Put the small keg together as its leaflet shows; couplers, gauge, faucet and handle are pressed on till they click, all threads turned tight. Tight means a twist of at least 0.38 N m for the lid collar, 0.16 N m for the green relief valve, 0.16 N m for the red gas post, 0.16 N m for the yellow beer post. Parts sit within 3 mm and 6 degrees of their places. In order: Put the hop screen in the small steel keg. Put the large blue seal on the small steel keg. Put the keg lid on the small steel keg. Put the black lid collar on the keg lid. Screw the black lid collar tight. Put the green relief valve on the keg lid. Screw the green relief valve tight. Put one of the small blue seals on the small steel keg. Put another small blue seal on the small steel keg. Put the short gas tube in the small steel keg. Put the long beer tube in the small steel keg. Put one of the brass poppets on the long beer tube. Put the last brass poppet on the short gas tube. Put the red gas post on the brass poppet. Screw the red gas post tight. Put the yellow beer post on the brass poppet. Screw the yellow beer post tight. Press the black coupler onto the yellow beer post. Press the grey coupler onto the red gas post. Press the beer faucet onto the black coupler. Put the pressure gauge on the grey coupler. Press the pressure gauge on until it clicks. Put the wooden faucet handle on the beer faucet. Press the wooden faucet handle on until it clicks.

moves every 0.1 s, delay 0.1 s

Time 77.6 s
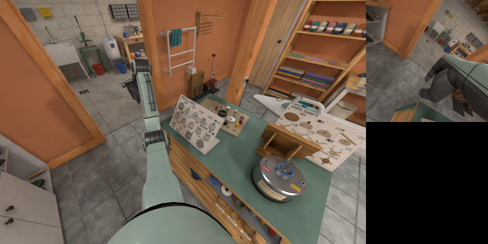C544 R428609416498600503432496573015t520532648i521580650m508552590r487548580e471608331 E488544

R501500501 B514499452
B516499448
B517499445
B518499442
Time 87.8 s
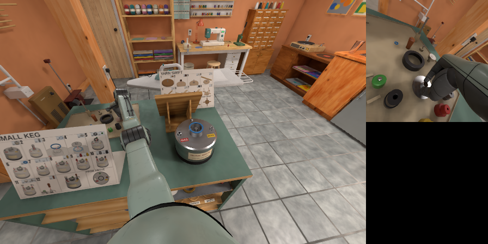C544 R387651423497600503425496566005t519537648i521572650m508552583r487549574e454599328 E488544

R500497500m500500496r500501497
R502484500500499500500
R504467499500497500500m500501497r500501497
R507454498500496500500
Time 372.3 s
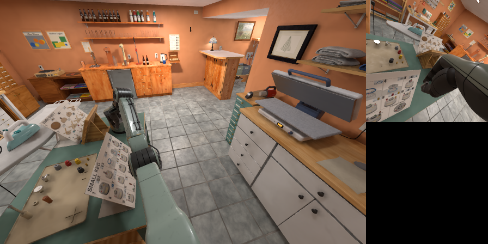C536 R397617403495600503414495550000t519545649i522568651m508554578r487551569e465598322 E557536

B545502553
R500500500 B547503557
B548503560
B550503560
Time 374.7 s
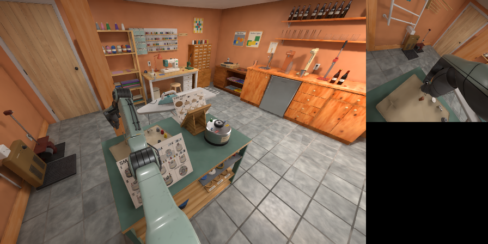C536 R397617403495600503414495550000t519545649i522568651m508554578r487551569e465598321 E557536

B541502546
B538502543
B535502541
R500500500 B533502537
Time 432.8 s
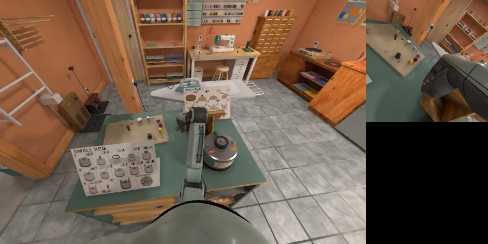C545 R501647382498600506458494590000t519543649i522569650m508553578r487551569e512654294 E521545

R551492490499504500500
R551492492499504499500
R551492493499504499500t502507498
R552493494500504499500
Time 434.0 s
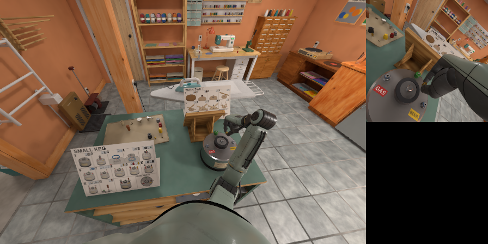C545 R570643372498600505475495597000t520543649i522569650m508553578r487551569e545646292 E521545

R525519499500503499500
R512519499
R503517500
R500509500
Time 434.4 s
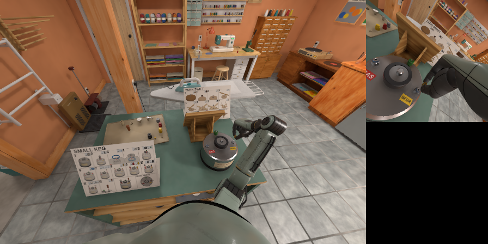C545 R582651371498600504479495598000t520543649i522569650m508553578r487551569e548646289 E521545

R499502500
hold
hold
R500500500
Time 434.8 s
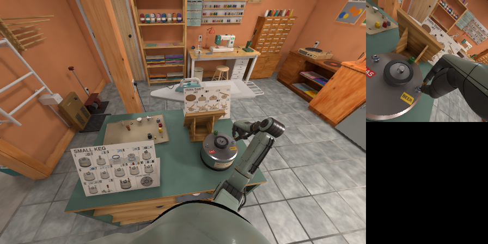C545 R583654372499600505479495598000t520543649i522569650m508553578r487551569e547647288 E521545

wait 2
R500502499
R501505498
R501506499
R500506500
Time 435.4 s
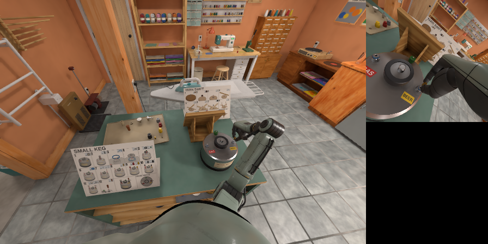C545 R583655371499600505479495598000t520543649i522569650m508553578r487551569e547647288 E521545

R500506500
R500506500
R500506500
R500506500
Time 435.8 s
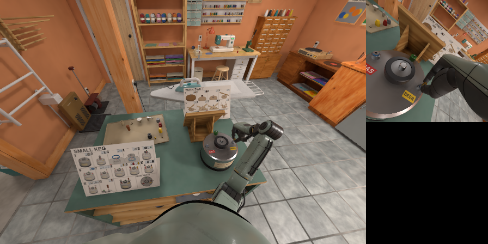C545 R583658371499600505479495598000t520543649i522569650m508553578r487551569e546648287 E521545

hold
hold
hold
Rt500504499i500497499
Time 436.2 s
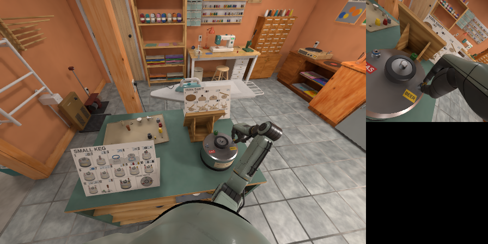C545 R583659371499600505479495598000t520543649i522569650m508553578r487551569e546649286 E521545

Rt499500500i500499500
Rt500499500i500501500
hold
Rt501499500i500501500
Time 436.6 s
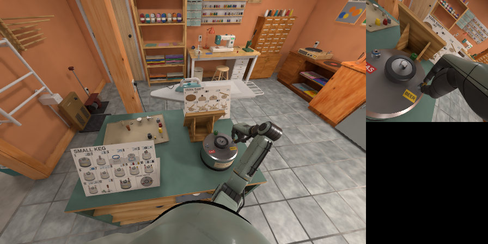C545 R583659371499600505479495598001t520542649i522570650m508553578r487551569e546649286 E521545

Ri500501500
Rt500495500i499505500m500500501r500500501
Rm500500502r500498505
Rm500497505r500499506
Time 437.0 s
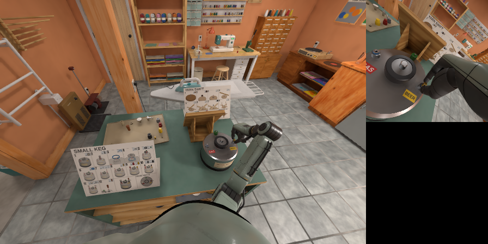C545 R583659371499600505479495598004t520540649i522572650m508553578r487551570e546649286 E521545

Rm500499508r500499506
Rm500501505r500499505
Rm500502504r500499504
R500492500m500500503
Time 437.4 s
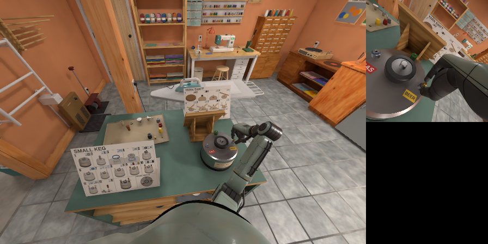C545 R583659371499600505479495598009t520536649i521576650m508552585r487549577e546649286 E521545

R500477500m500500503
R496465502m500500502
R490458507
R480459513
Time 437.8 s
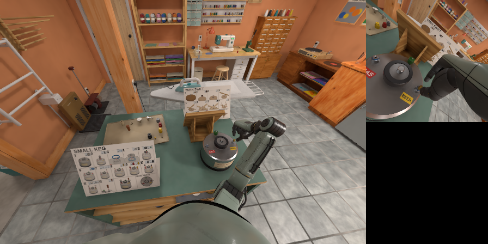C545 R582650371499600505479495598009t520536649i521576650m508552589r487549579e548646289 E521545

R471466519
R464475524500498500500
R461481526500494500500
R461486526500490500500
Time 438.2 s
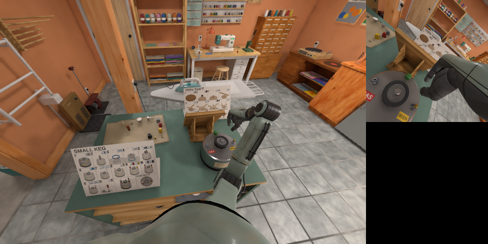C545 R570635379499600505478495597009t520536649i521576650m508552589r487549579e547640299 E521545

R460489526500486500500
R459491525500483501500
R458491524500483501500
R458490522501483500500
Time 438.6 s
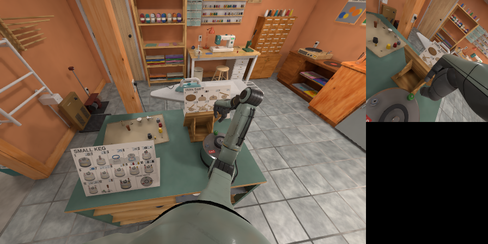C545 R552630391498600504458496591009t520536649i521576650m508552589r487549579e541634309 E521545

R457489521501483500500
R456488519500483501500
R456488517500483501500
R456488516501483501500
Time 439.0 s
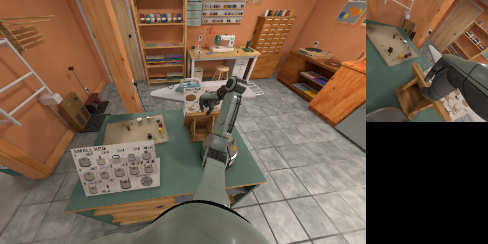C545 R533625400497600503436496577009t520536649i521576650m508552589r487549579e535626319 E521545

R456487516501483500500
R456486515500483500500
R455486514500483501500
R455486513501483501500
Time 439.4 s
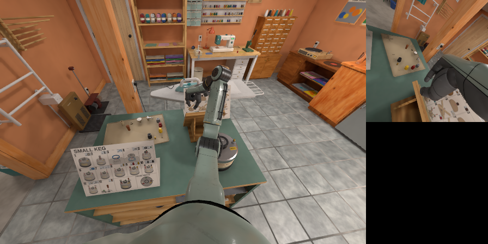C545 R513619408497600502418496557009t520536649i521576650m508552589r487549579e527616328 E521545

R455486512501483500500
R455486512500483500500
R455485512500484501500
R459486510501485501500
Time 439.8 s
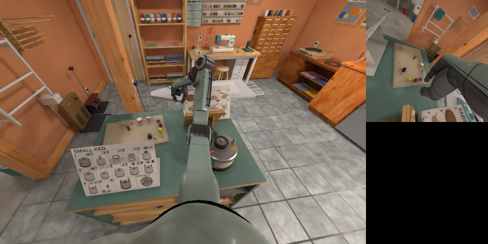C545 R492613413496600501405496532009t520536649i521576650m508552589r487549579e517604336 E521545

R466489508501487500500
R474491506501490500500
R480493504500493501500
R488495503500496501500
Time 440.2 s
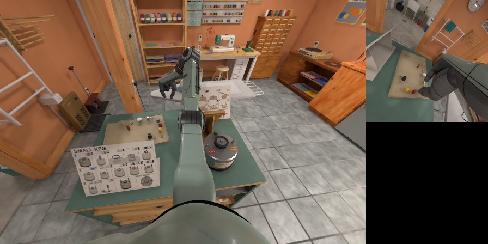C545 R477608417496600500401496512009t520536649i521576650m508552589r487549579e508590341 E521545

R495498501
hold
R501500500
hold
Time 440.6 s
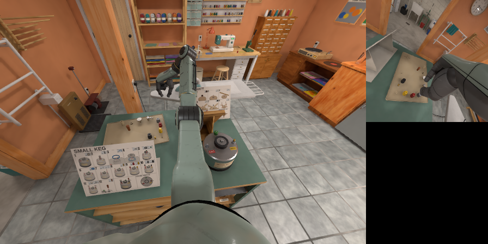C545 R473607418495600500401495509009t520536649i521576650m508552589r487549579e506586342 E521545

hold
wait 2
R500503500e500503500
R500508500e500508500
R500514500e500514500
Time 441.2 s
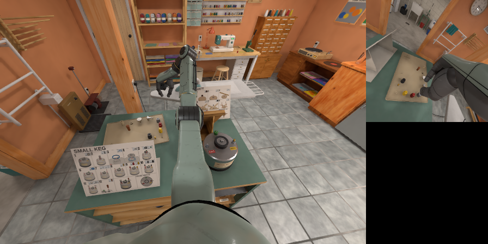C545 R473607418495600500401495509009t520536649i521576650m508552589r487549579e506586342 E521545

R500519500e500519500
R500524500e500522500
R500524500e500522499
R500519500e500519500
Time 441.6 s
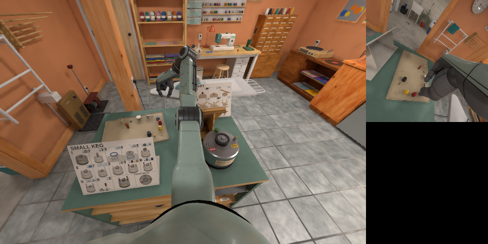C545 R473608418495600500401495509009t520536649i521576650m508552589r487549579e506587342 E521545

R500518500e500519500
R500519499e500520500
R500518500e500518500
R500519500e500518500
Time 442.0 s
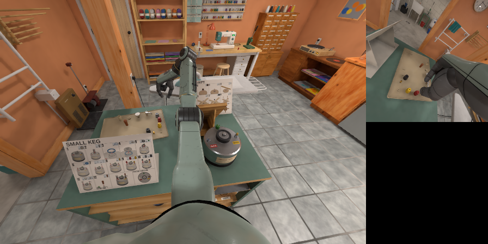C545 R473609418495600500401495509009t520536649i521576650m508552589r487549579e506588342 E521545

R501517500e500517500
R501517500e500518500
R500519500e500519500
R500518500e499518500
